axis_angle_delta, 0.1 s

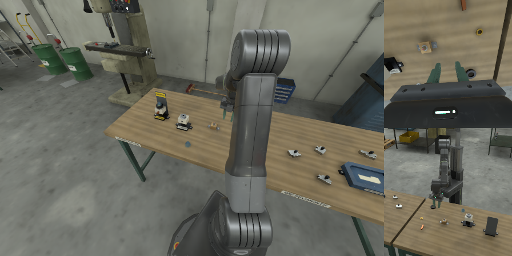R 524 278 991, 0 -1 -100, 24 -97 1, 36. Base. Camera -105 53 1531, 56 44 -70, 62 -78 0

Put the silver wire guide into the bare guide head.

position: 0.3 4.7 -1.9; rotation: 0.15 0.18 0.97 2.1
base: 0.0 0.0 0.0
